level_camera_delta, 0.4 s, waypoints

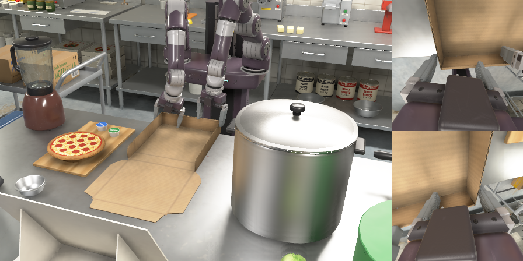R -114 785 1662, -19 94 28, -95 -25 19, 94. L 67 757 1614, -8 100 5, -86 -10 50, 94. Base. Camera 1681, 0 45 89, 100 -1 0

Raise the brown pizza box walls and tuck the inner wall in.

R495464489471507497501 L501476492497498496501 B500500500
